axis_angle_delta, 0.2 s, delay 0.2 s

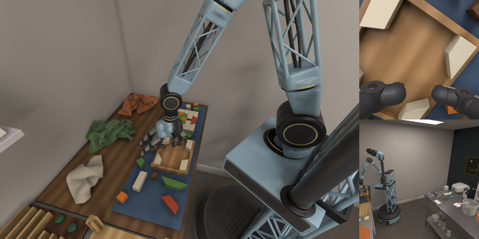R 423 297 77, 2 4 -100, 43 90 4, 30, tips 0 -28 158, 30 124 157, 0 25 160, -30 125 157. Camera 16 605 687, 56 -51 -65, -66 -75 3

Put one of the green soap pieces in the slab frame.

position: -10.5 6.7 -0.9; rotation: 0.00 0.01 1.00 43.1; gripper: 3.0; thumb: 0.0 0.0 0.0; index: 0.0 0.0 0.0; middle: 0.0 0.0 0.0; ring: 0.0 0.0 0.0
